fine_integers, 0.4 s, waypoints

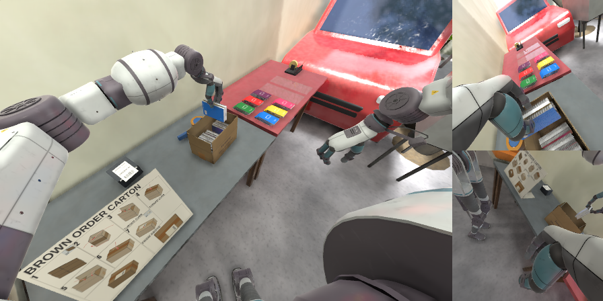R 347 -529 271, -7 -24 -97, 36 90 -25, 37, tips 21 29 153, 29 86 154, 6 86 154. L 790 -128 308, -6 3 -100, -68 73 7, 25, tips 22 -38 152, 30 -82 154, 6 -83 154. Base. Head -14 52. Camera 118 -19 770, 60 -15 -78, -25 -97 0
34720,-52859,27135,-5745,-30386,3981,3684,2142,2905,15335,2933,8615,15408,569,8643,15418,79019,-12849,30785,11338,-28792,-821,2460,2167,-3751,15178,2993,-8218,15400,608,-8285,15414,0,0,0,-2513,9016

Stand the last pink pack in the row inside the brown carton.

34655,-52788,27120,-5750,-30399,3954,3672,2168,2944,15333,2930,8622,15406,572,8652,15415,80220,-14603,30185,11431,-28894,-751,1079,2294,-5534,14655,2966,-6991,15065,624,-7575,15170,6,-19,1,-2532,9021
